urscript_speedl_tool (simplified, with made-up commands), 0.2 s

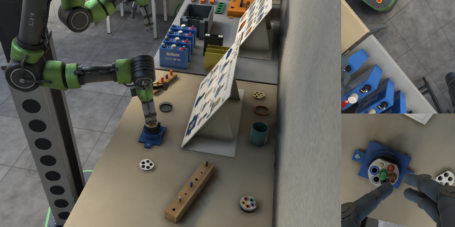R -78 845 1007, 11 99 -9, 25 -12 -96, 13, tips 0 -15 145, 12 15 147, -12 15 146. L -139 760 1595, 0 100 0, -56 0 83, 126, tips 0 75 145, 12 -74 147, -12 -74 147. Base. Camera 1802, 0 64 77, 100 0 0

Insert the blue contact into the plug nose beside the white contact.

right: speedl(in_tool([0.053, 0.202, 0.015, 0.02, -0.04, 0.37]), a=5)
right: rq_move(228)
right: set_thumb([0.000, 0.000, 0.000])
right: set_index([0.000, 0.000, 0.000])
right: set_middle([0.000, 0.000, 0.000])
left: speedl(in_tool([0.000, 0.000, 0.000, 0.00, 0.00, 0.00]), a=5)
left: rq_move(0)
left: set_thumb([0.000, 0.000, 0.000])
left: set_index([0.000, 0.000, 0.000])
left: set_middle([0.000, 0.000, 0.000])
set_base([0.000, 0.000, 0.00])
